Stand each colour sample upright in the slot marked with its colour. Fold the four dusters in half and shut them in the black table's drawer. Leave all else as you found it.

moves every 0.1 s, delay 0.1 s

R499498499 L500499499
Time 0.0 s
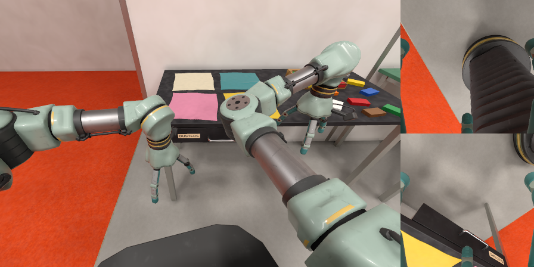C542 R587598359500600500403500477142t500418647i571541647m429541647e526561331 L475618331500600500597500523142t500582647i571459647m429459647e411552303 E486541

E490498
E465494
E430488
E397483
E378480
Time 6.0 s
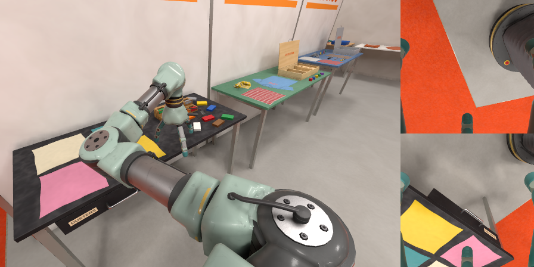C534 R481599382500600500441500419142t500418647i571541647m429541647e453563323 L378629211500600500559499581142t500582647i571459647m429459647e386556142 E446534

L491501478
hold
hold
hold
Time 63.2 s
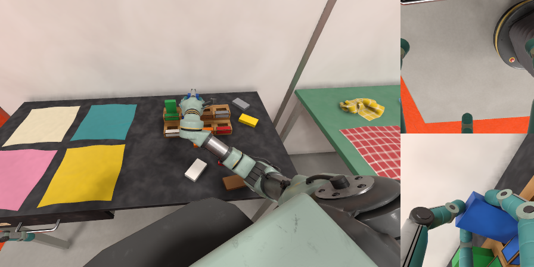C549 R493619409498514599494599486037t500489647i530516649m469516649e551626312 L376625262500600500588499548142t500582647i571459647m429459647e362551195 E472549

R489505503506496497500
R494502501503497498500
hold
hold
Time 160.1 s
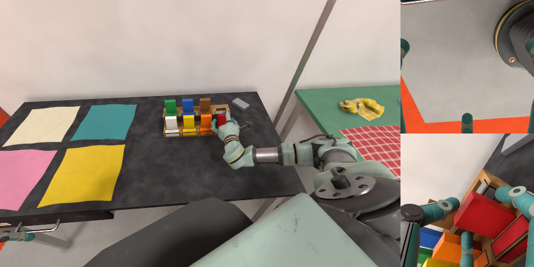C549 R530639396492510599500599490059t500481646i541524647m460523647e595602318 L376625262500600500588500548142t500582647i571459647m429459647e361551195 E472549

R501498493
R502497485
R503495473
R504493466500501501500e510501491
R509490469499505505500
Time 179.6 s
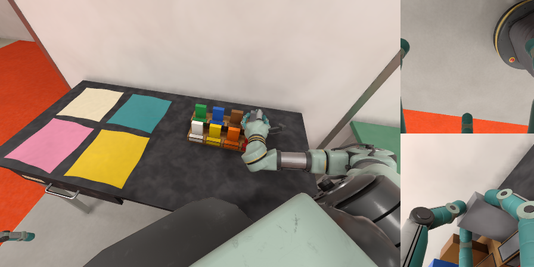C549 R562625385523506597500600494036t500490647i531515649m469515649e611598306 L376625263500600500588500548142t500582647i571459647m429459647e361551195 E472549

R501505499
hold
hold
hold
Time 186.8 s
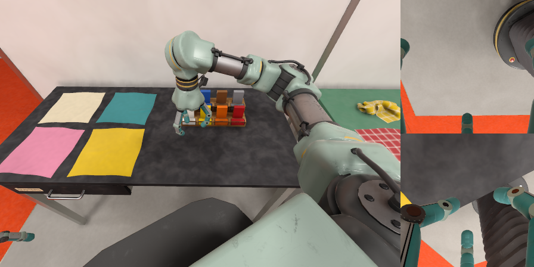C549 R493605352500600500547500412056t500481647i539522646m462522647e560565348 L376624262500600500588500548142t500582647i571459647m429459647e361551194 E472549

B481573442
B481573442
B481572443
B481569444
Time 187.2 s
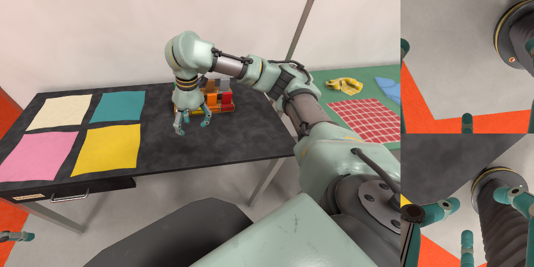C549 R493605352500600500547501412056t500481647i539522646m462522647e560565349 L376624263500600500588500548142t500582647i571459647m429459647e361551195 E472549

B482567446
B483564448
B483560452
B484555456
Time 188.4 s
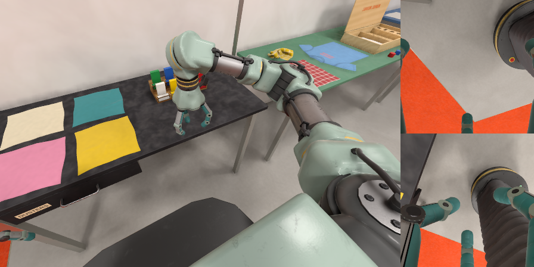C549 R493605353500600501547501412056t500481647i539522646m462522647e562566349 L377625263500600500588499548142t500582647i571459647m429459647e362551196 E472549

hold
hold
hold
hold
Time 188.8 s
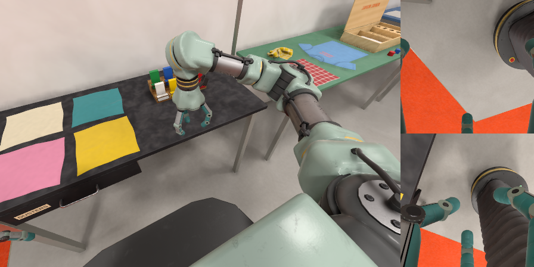C549 R493605352500600500547500412056t500481647i539522646m462522647e560565348 L376624262500600500588500547142t500582647i571459647m429459647e361551194 E472549

E506500
E528500
E561500
E596500
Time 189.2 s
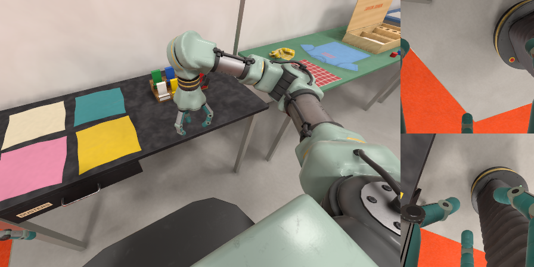C549 R496605352500600501545501411056t500481647i539522646m462522647e564565347 L377625265500600500589499546142t500582647i571459647m429459647e361551198 E473549

L502498500 E620500
E627500
R501499499 E615500
E586500
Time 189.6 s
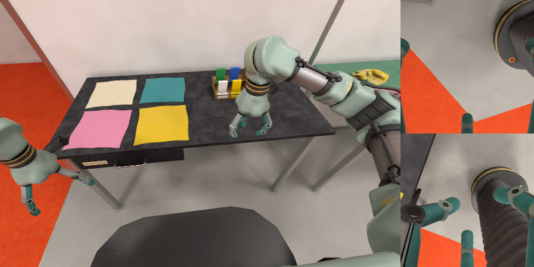C549 R546605344500600500504500400056t500481647i539522646m462522647e606565311 L402624313500600500600500505142t500582647i571459647m429459647e360551258 E497549

hold
hold
hold
hold
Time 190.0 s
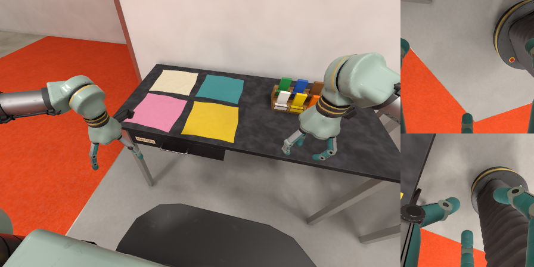C549 R577605326500600500475500403056t500481647i539522646m462522647e625565278 L431624338501600500597500476142t500582647i571459647m429459647e374551298 E514549

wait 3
R501500498 L500500499
R501504498e499507501 L500504499e502506502
R501511498e499514501 L500511499e502513502
R500520499e499522502 L501520499e502522502
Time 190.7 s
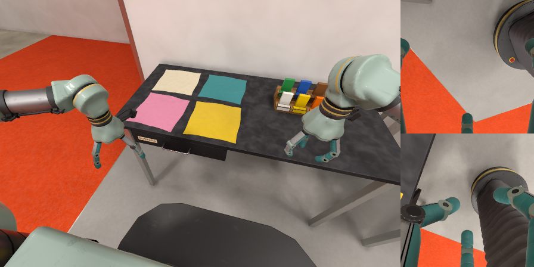C549 R578605325500600500474500403056t500481647i539522646m462522647e625566277 L432625339501600500597499475142t500582647i571459647m429459647e375551299 E514549

R500527499e498529502 L501527499e502528503
R500533499e498534501 L501533499e502531503
R500532499e498534501 L500532499e502530503
R500529499e499531501 L500529499e502529502
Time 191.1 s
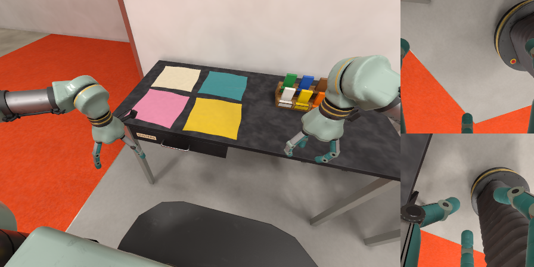C549 R578606325500600500474500403056t500481647i539522646m462522647e625566277 L432625339501600500597500475142t500582647i571459647m429459647e375551299 E514549

R500528499e499530501 L500527498e501529502
R501527498e499529501 L501526498e501529502
R501527499e499529501 L501526498e501528502
R501526499e499528501 L501525499e502528502
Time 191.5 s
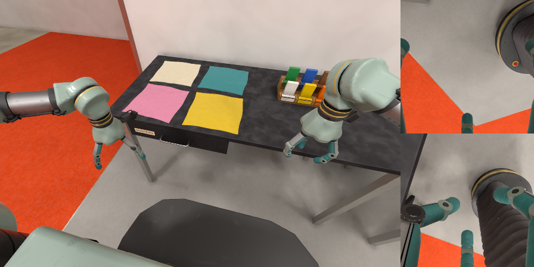C549 R578607325500600500475501403056t500481647i539522646m462522647e625567277 L431626339501600500597500475142t500582647i571459647m429459647e375552299 E514549

R501525499e499527501 L501525499e502527502
R500525499e499527501 L500524499e502526502
R500524498e499527501 L500524499e501525502
R500524498e499527501 L500524499e501526502
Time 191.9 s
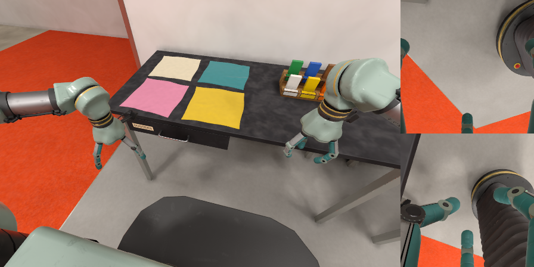C549 R578607325500600500475500403056t500481647i539522646m462522647e625567276 L432626339501600500597500475142t500582647i571459647m429459647e375552299 E514549

R500523498e499526501 L500523499e501526502
R501519499e499522502 L501519499e501524502
R501512499e499516502 L500513499e501518501
hold
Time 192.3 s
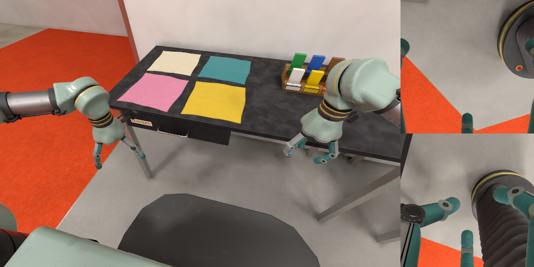C549 R578607325500600500475500403056t500481647i539522646m462522647e625567277 L432626339501600500597500475142t500582647i571459647m429459647e375552299 E514549

hold
R500499499 L501498499
hold
hold
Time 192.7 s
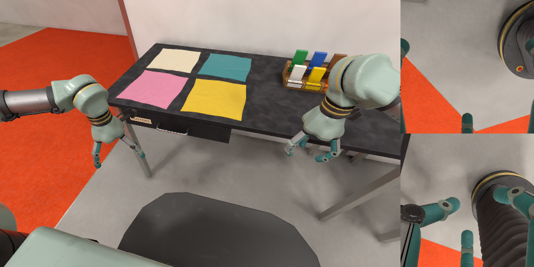C549 R578605325500600500474501403056t500481647i539522646m462522647e625565277 L432625339501600500597499475142t500582647i571459647m429459647e375551299 E514549

hold
L505501499500502497500t500496500i496502500m504502500
L510502500500504493500t500488500i489506500m511506500
L518505502500508487500t500488500
L524507503500510483500t500490500i491506500m509506500
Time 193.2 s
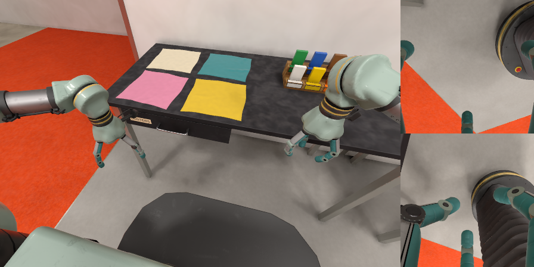C549 R578605325500600500475500403056t500481647i539522646m462522647e625566277 L433625339505600500596496473132t500574647i564463647m436463647e375552299 E514549

L528507503501511480500t500493500i491506500m509506500
L530507503501510478500t500494500i490506500m510506500
L531505503501509477500t500495500i490505500m510505500
L531505503500507477500t500494500i490505500m510505500
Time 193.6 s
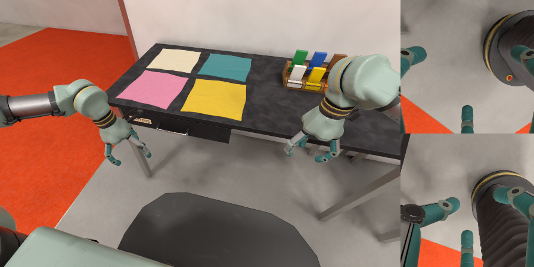C549 R578605325500600500475500403056t500481647i539522646m462522647e625566277 L443628340526596498589475462108t500565647i553470647m447470647e374554298 E514549

L531504502500506476500t500493500i490506500m510506500
L530503502500504476500t500492500i490506500m510506500
L529501502501503475500t500492500i490506500m510506500
L528500502501501475500t500492500i490506500m510506500
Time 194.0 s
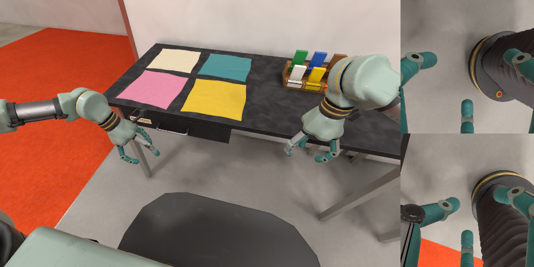C549 R578605325500600500475500403056t500481647i539522646m462522647e625566277 L454629341550586495577453456086t500556647i542476647m458476647e374558298 E514549

L527499503500499475500t500492500i490506500m510506500
L527499503500498476500t500492500i489506500m511506500
L526498505500496476500t500489500i489506500m511506500
L525497505500495476500t500488500i495503500m505503500
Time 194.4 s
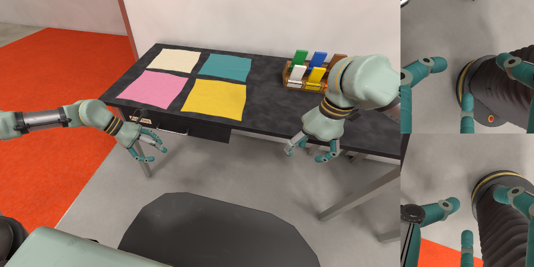C549 R578605325500600500475500403056t500481647i539522646m462522647e625566277 L463629342572569496561434456061t500547647i530483647m470483647e374562297 E514549

L522497506500493477500t500488500i496503500m504503500
L520497506499491477500t500487500
L519497507499490478500t500494498i490505497m510505497
L518496508499488478500t500497500i499500500m501500500
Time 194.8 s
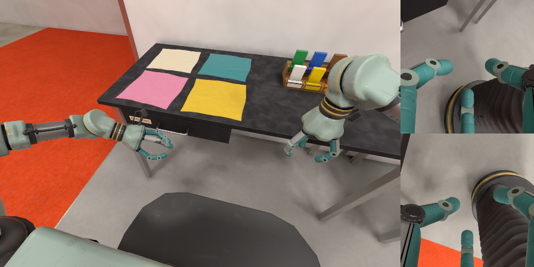C549 R578605325500600500475500403056t500481647i539522646m462522647e625566277 L471628345588548502545420461043t500532647i525486647m475486647e375569297 E514549

L516496509499487479500t500498500
L513497511498485480500e504529492
L511498511498484481500
L510499512497483482500t500499500
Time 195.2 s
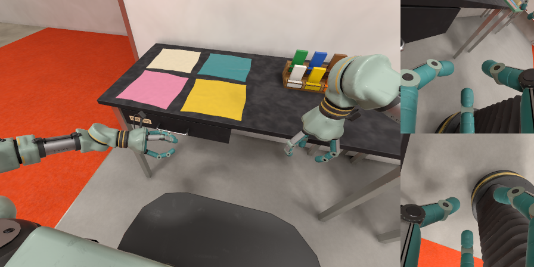C549 R578605325500600500475500403056t500481647i539522646m462522647e625566277 L476626348595527514530410468040t500529647i524486647m476486647e376578294 E514549

L508500512497482484500
L506500513497481485500e508543478
L504502513496480486500e510547472
L502503513496479487500e513551467
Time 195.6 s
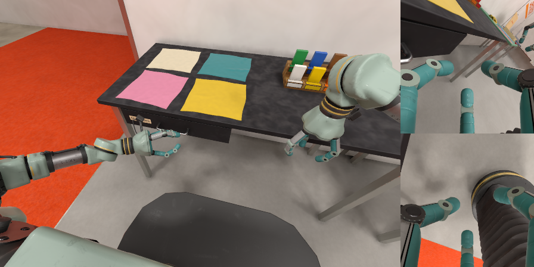C549 R578605325500600500475500403056t500481647i539522646m462522647e625565277 L479626353594510533519405476040t500528647i524486647m476486647e378589289 E514549

L499505512495479488500e517551465
L498506513495478490500e521552462
L496508512495478491500e525551461
L494509512494477492500e530550461
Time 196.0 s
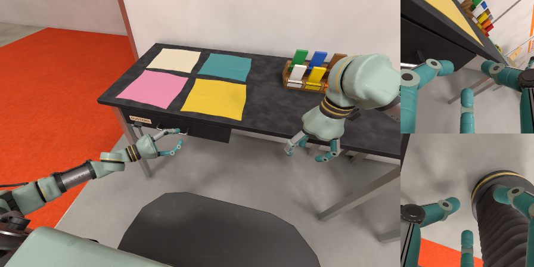C549 R578605326500600500474500403056t500481647i539522646m462522647e625565277 L478628359585501553511402485040t500528647i524486647m476486647e382605278 E514549

L492510511494477494500e533547461
L491511510493477495500
L491512509493476496500
L490513508493476497500
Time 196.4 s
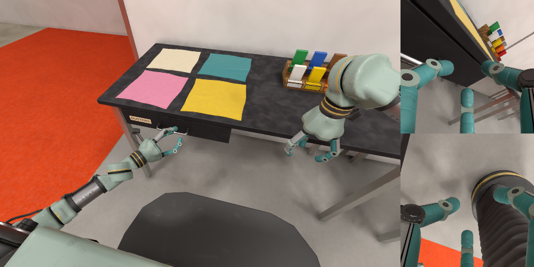C549 R578605326500600500475500403056t500481647i539522646m462522647e625565277 L475631363568500573507400494040t500528647i524486647m476486647e392620266 E514549

L489515507492477499500
L488516506491477500500
R500499499 L487516504491478501500e547527474
L487516502491478501500e550525476
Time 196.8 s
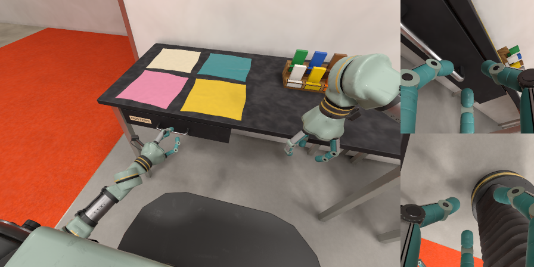C549 R578605326500600500475500403056t500481647i539522646m462522647e625565277 L471637366547507588505400505040t500528647i524486647m476486647e404631256 E514549

L488514501492481501500e546521480
L490512500493484501500
L493507500495490501500
hold
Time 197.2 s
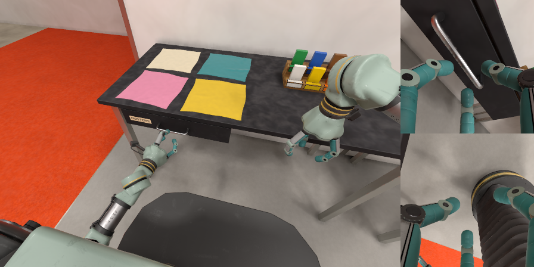C549 R578605326500600500475500403056t500481647i539522646m462522647e625566277 L467642367528516595504401515040t500528647i524486647m476486647e419638248 E514549

hold
L500499499
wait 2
L501501504
L502503510
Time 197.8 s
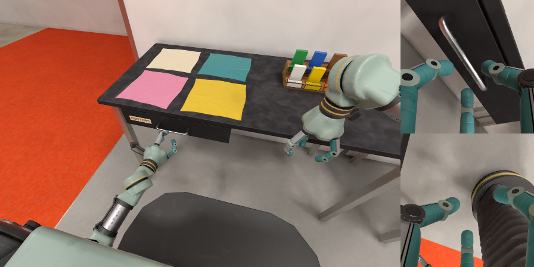C549 R578605326500600500475500403056t500481647i539522646m462522647e625565277 L466643367525517595504402517040t500528647i524486647m476486647e422639247 E514549

L504505519
L506508525500499500500
L507507526
L506505524
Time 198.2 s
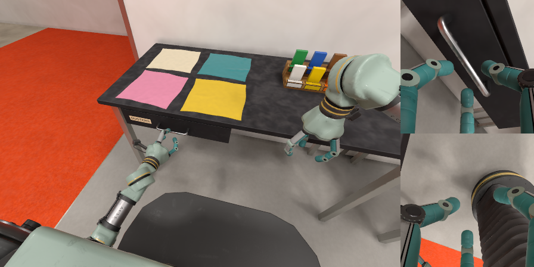C549 R578605326500600500475500403056t500481647i539522646m462522647e625565277 L467644372525517595505402517040t500528647i524486647m476486647e423640252 E514549

L505503519
L503501515
hold
hold
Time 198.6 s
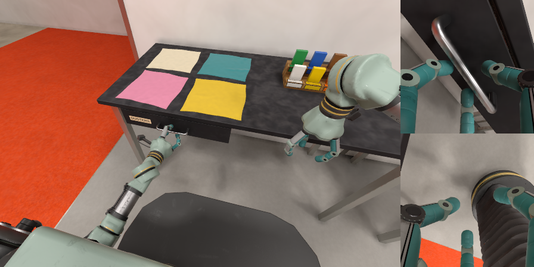C549 R578605326500600500475500403056t500481647i539522646m462522647e625565277 L469646379525517595504402517040t500528647i524486647m476486647e427640258 E514549

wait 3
L500499500
L499499500
hold
hold
Lt500496500i496503500m504503500
L500498499t500495500i495503500m505503500
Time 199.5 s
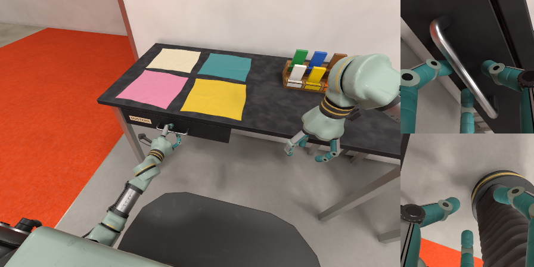C549 R578605326500600500474500403056t500481647i539522646m462522647e625565277 L469647380525517595504402517040t500528647i524486647m476486647e427640259 E514549

L500497500t500495500
Lt500495500i495503500m505503500
L500496500t500495500i495503500m505503500
Lt500495500i495503500m505503500
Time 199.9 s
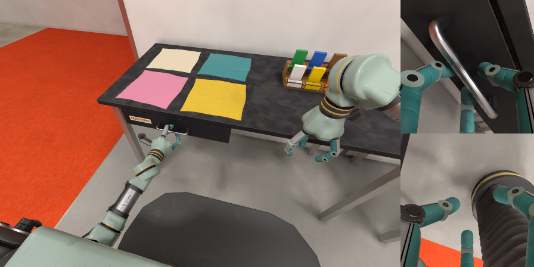C549 R578605326500600500475500403056t500481647i539522646m462522647e625565277 L469646381525517595504402517029t500523647i519489647m481489647e427640260 E514549

Lt500495500i495503500m505503500
Lt500495500i495503500m505503500
L499498499t500495500i495503500m505503500
Lt500495500i495503500m505503500
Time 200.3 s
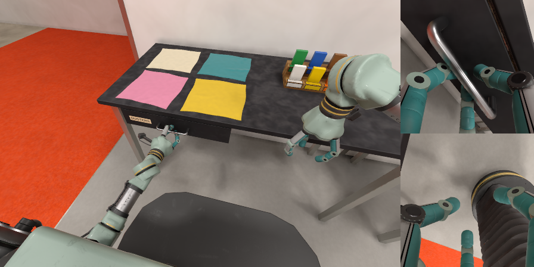C549 R578605326500600500475500403056t500481647i539522646m462522647e625565277 L469646381525517595504402517016t500517647i514492647m486492647e426640260 E514549

Lt500495500i494503500m505503500
Lt500495500i494503499m506503499
Lt500495500i494503499m506503499
Lt500495500i495503499m505503499
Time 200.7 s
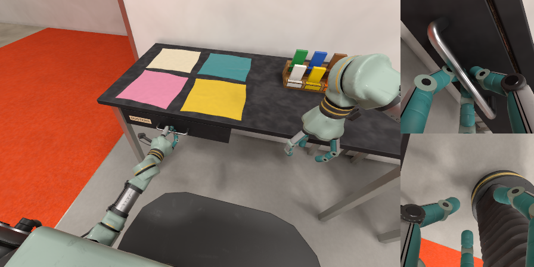C549 R578605326500600500475500403056t500481647i539522646m462522647e625565277 L469646380525517595504402517004t500511647i508495648m491495648e426640260 E514549

Lt500499500i498502499m502502499
Lt500490494i487508491m513508491
Lt500482487i476515480m524514480
Lt500476483i470518472m531518472
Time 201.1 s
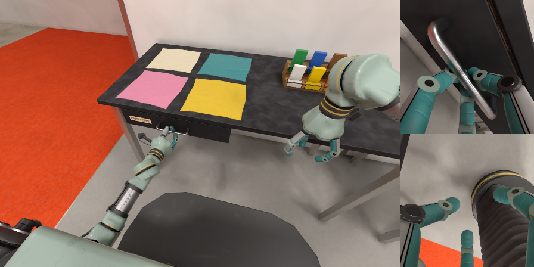C549 R578605326500600500475500403056t500481647i539522646m462522647e625565277 L469646381525517595504402517000t500508647i506496647m494496647e426640260 E514549

L500498498500501500500m529517473
L499498495i471517474m529517474
L498498492
L497498489
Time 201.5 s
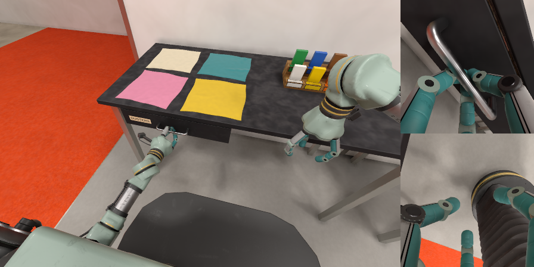C549 R578605325500600500475500403056t500481647i539522646m462522647e625565277 L469646380525518595505402517000t500507645i505497646m495497646e426639260 E514549

L496498484
L495498479
L494498474e497501477
L492498470e496501473
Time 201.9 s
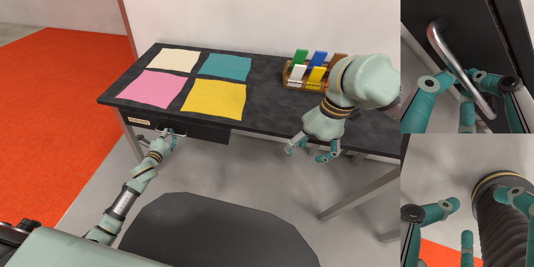C549 R578605325500600500475500403056t500481647i539522646m462522647e625565276 L468646377525518595505402517000t500507645i505497646m495497646e424639257 E514549

L491498466
L490498462
L489498459
L489498457
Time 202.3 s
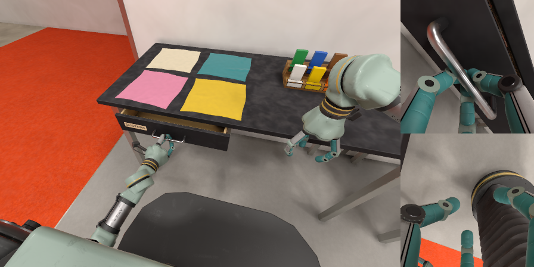C549 R578605325500600500474500403056t500481647i539522646m462522647e625565276 L466646368525518595505402517000t500507645i505497646m495497646e423639248 E514549

L488498456
L488498456
L488498457
L489498458
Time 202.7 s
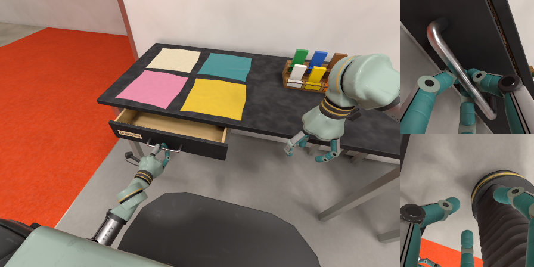C549 R578605325500600500475500403056t500481647i539522646m462522647e625565276 L462646356525518595505402517000t500507645i505497646m495497646e420638236 E514549

L489498461
L490498464
L491498469
L493498473
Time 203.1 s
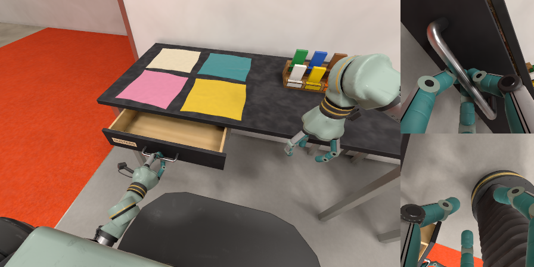C549 R578605325500600500475500403056t500481647i539522646m462522647e625565277 L460646345525518595505402517000t500507645i505497646m495497646e417635225 E514549

L494498480
L496498486
hold
hold
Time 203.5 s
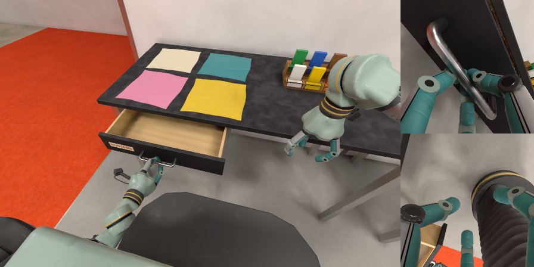C549 R578605325500600500475500403056t500481647i539522646m462522647e625565277 L458646341525518595505402517000t500507645i505497646m495497646e417633219 E514549

hold
L497498490
L495498484
L493498476
L491498470
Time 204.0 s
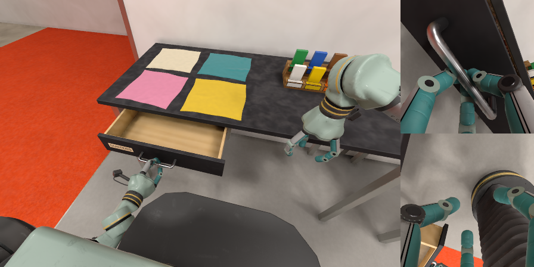C549 R578605325500600500475500403056t500481647i539522646m462522647e625565277 L458646339525518595505402517000t500507645i505497646m495497646e417632218 E514549

L490498465
L489498463
L490499465
L491499468
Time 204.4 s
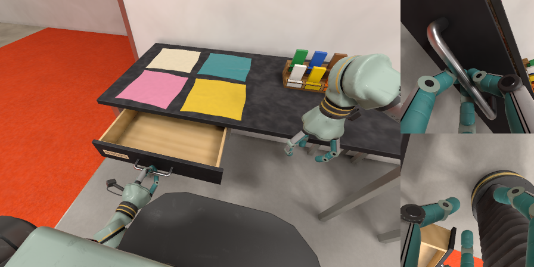C549 R578605325500600500475500403056t500481647i539522646m462522647e625565277 L455646330525518595505402517000t500507645i505497646m495497646e416628209 E514549

L492499474
L494498480
hold
L497498491
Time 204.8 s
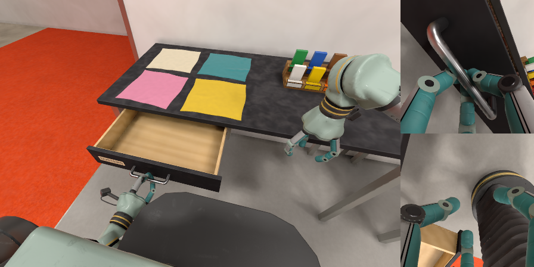C549 R578605326500600500474500403056t500481647i539522646m462522647e625565277 L454646323525517595505402517000t500507645i505497646m495497646e417624201 E514549

hold
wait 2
Lt500493494i488507492m512507492
Lt500508498i502499501m498499501
Lt500508499
